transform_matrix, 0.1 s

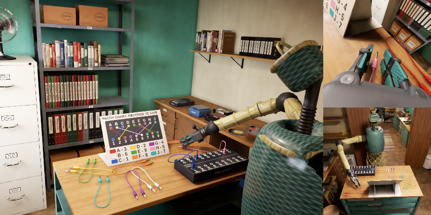R 987 -172 869, 57 59 -58, 72 -69 0, 31. Camera -450 802 1575, 85 -46 -26, -46 -88 5
matrix: 0.404 0.719 0.565 0.987 0.415 -0.695 0.587 -0.172 0.815 -0.002 -0.579 0.869; gripper: 0.031

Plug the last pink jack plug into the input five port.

matrix: 0.409 0.710 0.573 0.988 0.410 -0.704 0.580 -0.173 0.815 -0.003 -0.579 0.867
